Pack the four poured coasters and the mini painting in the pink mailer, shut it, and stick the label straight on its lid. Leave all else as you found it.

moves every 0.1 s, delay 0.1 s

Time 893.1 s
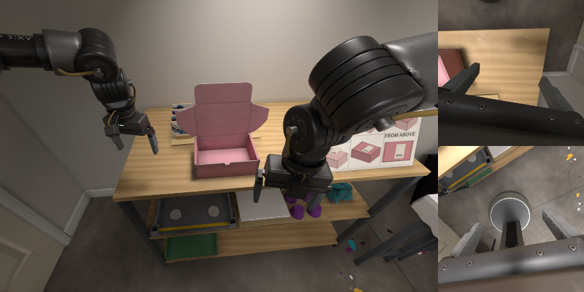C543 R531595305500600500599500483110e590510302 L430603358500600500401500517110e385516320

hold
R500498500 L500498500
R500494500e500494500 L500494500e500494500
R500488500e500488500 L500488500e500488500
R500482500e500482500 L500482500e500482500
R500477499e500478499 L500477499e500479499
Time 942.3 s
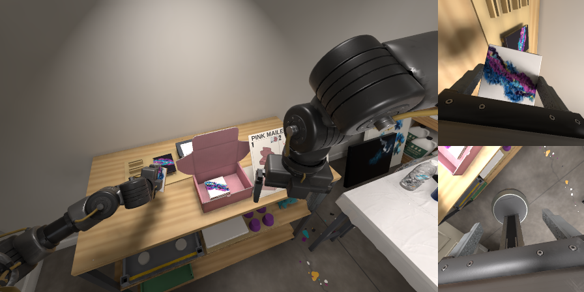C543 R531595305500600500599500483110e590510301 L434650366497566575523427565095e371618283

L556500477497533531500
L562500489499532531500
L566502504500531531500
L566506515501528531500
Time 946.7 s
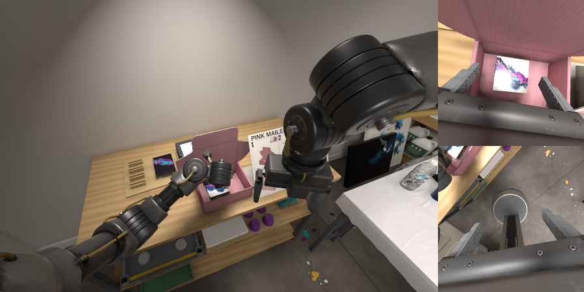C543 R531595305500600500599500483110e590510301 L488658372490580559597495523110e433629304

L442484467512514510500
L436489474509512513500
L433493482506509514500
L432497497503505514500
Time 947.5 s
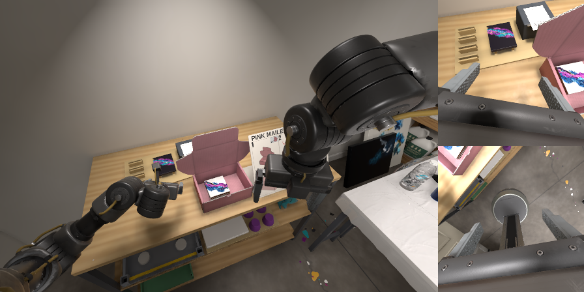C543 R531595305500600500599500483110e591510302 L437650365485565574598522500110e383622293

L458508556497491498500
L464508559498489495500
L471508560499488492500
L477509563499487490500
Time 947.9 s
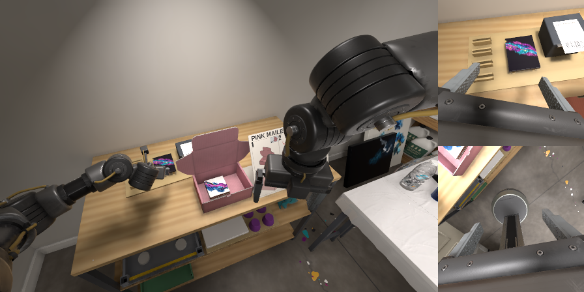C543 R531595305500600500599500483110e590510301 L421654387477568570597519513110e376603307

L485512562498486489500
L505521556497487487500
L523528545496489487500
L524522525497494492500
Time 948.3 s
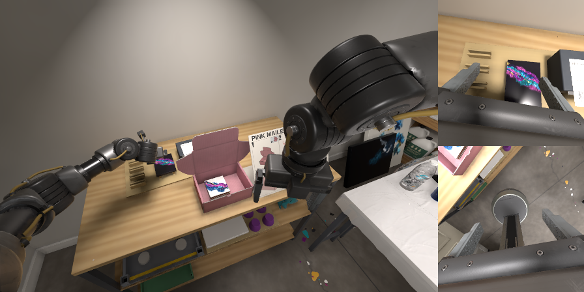C543 R531595305500600500599500483110e591510302 L416658409476573564595506529110e387601316

L514509509
L504501499500500499500
hold
L501501498
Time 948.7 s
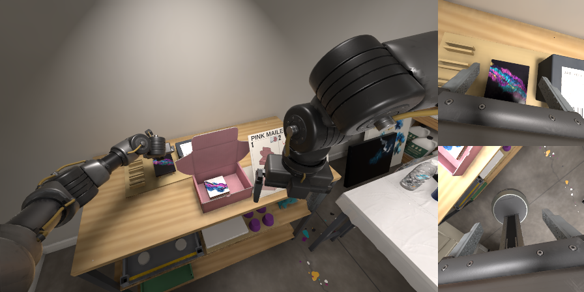C543 R531595305500600500599500483110e590510301 L421664416477577560594501534110e396602320

L502509501
L502522503500499500500
L502530504500498500500
L500529504500498500500
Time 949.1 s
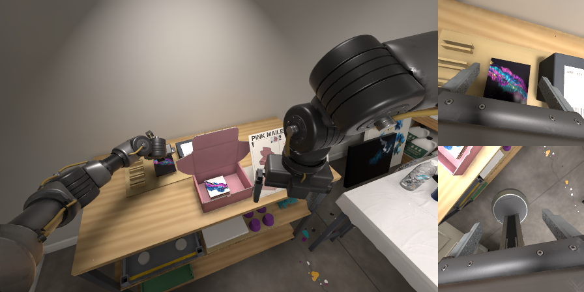C543 R531595305500600500599500483110e590510301 L422667416478577560594500535110e398603321

L499524504
L498520505
L499514504501500500460
L499506502501499500460
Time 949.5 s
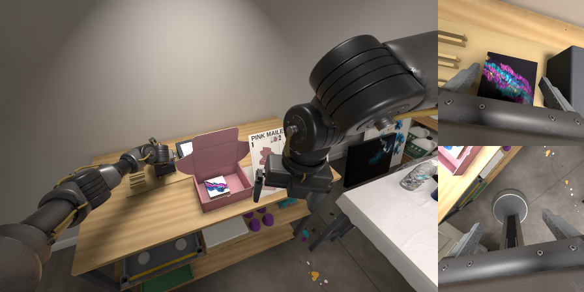C543 R531595305500600500599500483110e590510301 L422678418477577559593500536110e405605322

L500502500500500500460
hold
hold
hold
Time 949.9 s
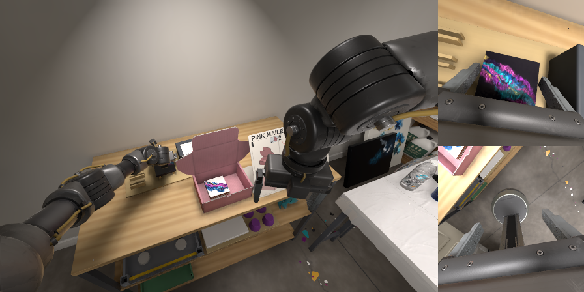C543 R531595305500600500599500483110e590510301 L422680419477577560593500537110e407605322

L500500500500500500460
L500500500500500500490
L500489499500500500490
L501470497500500500490
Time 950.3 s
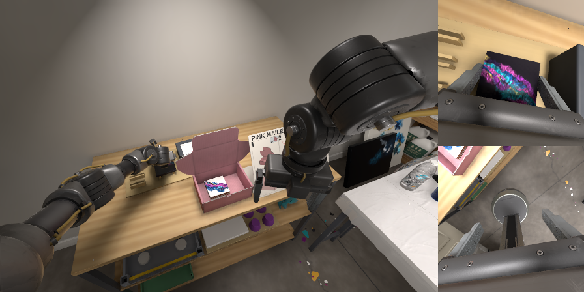C543 R531595305500600500599500483110e590510301 L422680419477577560593500537099e407605322

L495455491501502502500
L484450481503507507500
L481456467505512511500
L491466452505515512500
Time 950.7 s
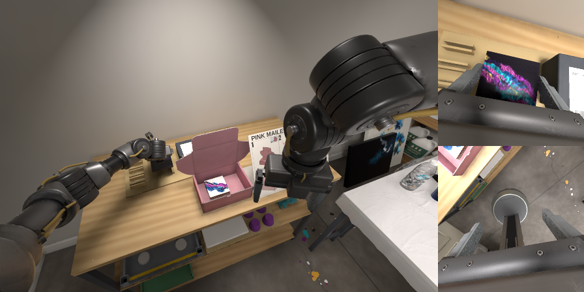C543 R531595305500600500599500483110e590510301 L419665415476575562594503533099e394602319

L505477441504515511500
L516485437502515510500
L524490438502513508500
L528493440502511505500
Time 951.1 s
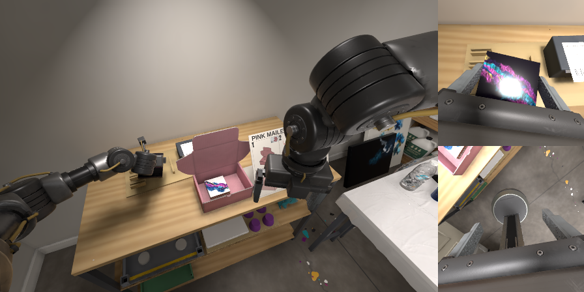C543 R531595305500600500599500483110e591510302 L419654394479567571598516514099e375599308

L533494441502510502500
L539494443502510499500
L547495450501509495500
L555495457500507492500e516527493
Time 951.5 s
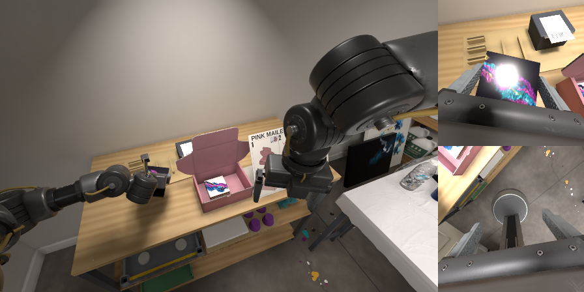C543 R531595305500600500599500483110e590510301 L431651370487564576598520500099e370601302

L562498470500505491500e529530500
L567498485500503490500e540526512
L568501502500500490500
L566504514499498491500
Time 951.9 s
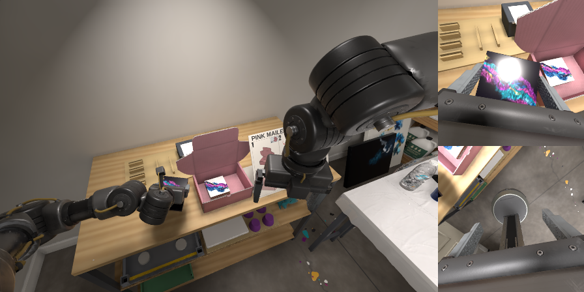C543 R531595305500600500599500483110e590510302 L455650357500564577599508493099e381612302

L564506523499496494500
L559507529499494496500
L555507536499491498500
L549508542499490501500
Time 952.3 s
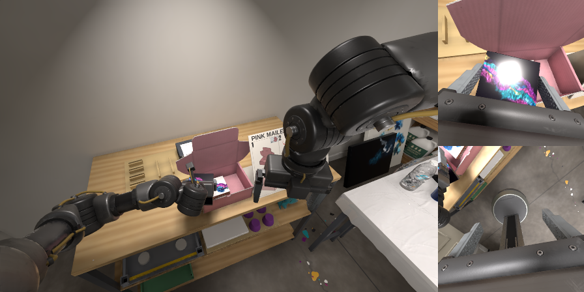C543 R531595305500600500599500483110e590510301 L480652365502565576600499498099e405617312

L536506535499491501500
L518503519
hold
L497499500500500500500
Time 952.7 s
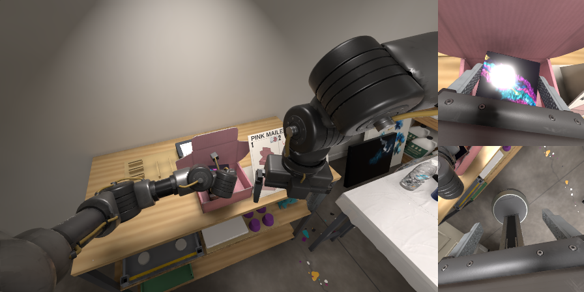C543 R531596305500600500599500483110e589510301 L495655377493566575600500510099e425614318

hold
hold
L497511505495491499500
L493523508489483498500
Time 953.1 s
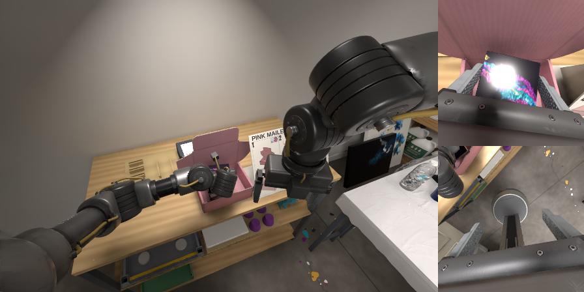C543 R531595305500600500599500483110e591510302 L495655378493566575600500510099e426614319

L491534507488481497500
L492536504492486498500
L495536502496492499500
L498535500
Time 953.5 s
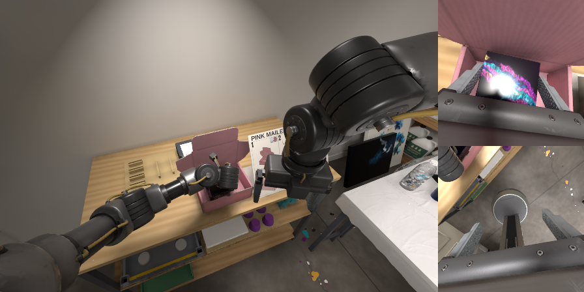C543 R531595305500600500599500483110e590510301 L492666381480575562595500531099e434619315

L499528500
L500520500500500500511
L501510500
hold
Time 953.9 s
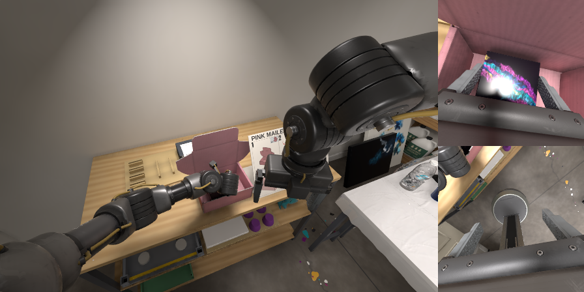C543 R531595305500600500599500483110e590510301 L491678381478576561594500534104e437618315

L500500499
L500496499
L500477499
L499456499499501500487
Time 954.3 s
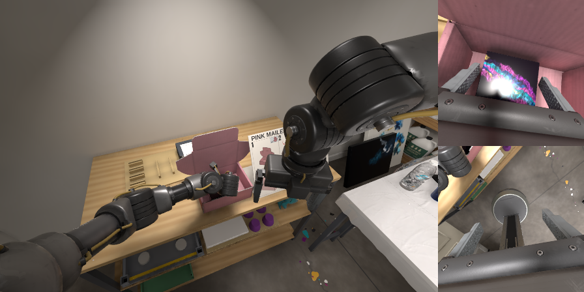C543 R531595305500600500599500483110e590510302 L492678381478576561594500534110e437618315

L492452495500500500500
L483462489500500500462
L472480481501500501500
L464491477501500501463
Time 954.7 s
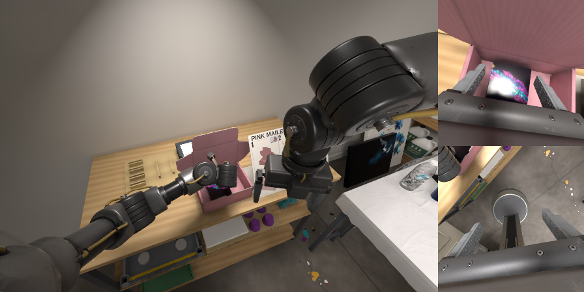C543 R531595305500600500599500483110e590510302 L489662379479577561594500533083e433621312

L460498474501499501500
L462499475
L475500483
L490500493
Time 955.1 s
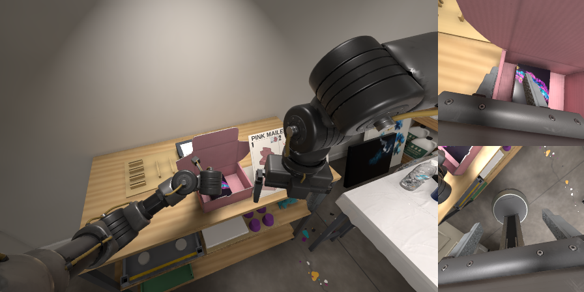C543 R531595305500600500599500483110e590510301 L475660369478576561594500534046e421629302

L499500499501500501500
hold
L500500500500500500500
L499506501
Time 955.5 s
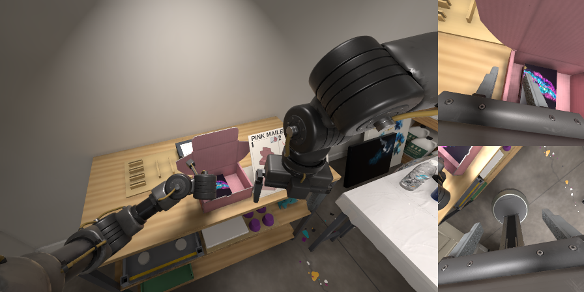C543 R531595305500600500599500483110e590510301 L472660368478575562594500533046e417630301

L498516503
L498525506500500500497
L498528507
L499523506
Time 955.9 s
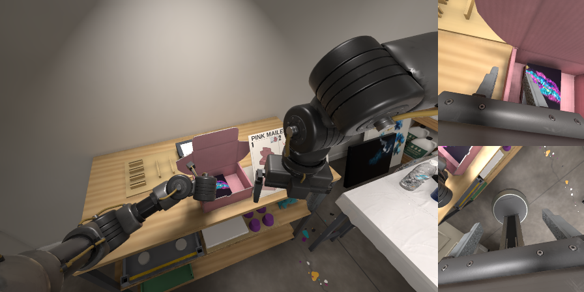C543 R531595305500600500599500483110e590510302 L471667369478575562594500534046e415626305

L499512503500500500460
L499503500500500500460
L500499498500500500470
hold
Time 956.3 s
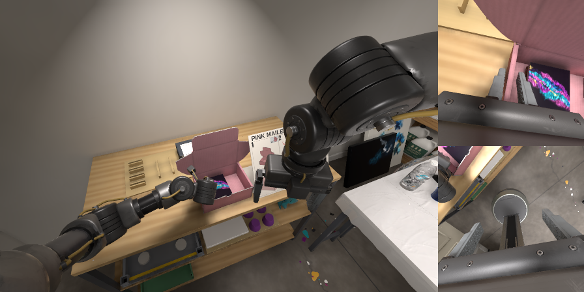C543 R531595305500600500599500483110e590510301 L471671370477575562594500534015e415625307

hold
R501501502500506501497e504497497 L497499499
R503502506501516504500e510495493 L491499497
R506504510501527507492e519501492 L482499493
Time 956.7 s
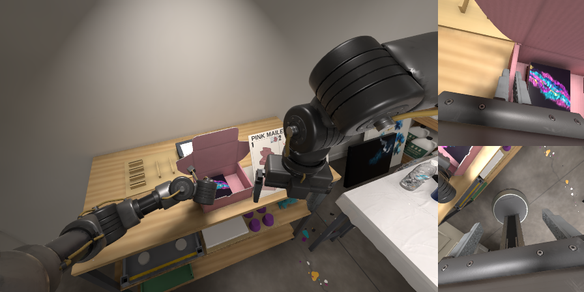C543 R531596306499600500597501478110e592509300 L470671370478575562594500534009e413625306

R507506513501537509500e527511494 L475499489
R508507516500543511495e531518494 L467499486
R508507517498545512500e532520493 L461499484
R507507517497544513495 L456499484
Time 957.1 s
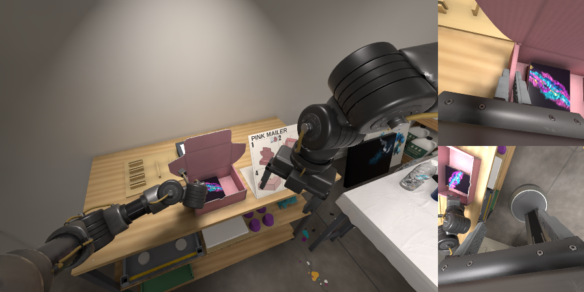C543 R534598311489599504578511438097e600513298 L461671366478575562594500533009e405626302

R506508517495544513500 L455500482
R506507517494544514495 L455500482
R506507517492544514500 L455500482
R506508516491543515495e526523489 L455499482
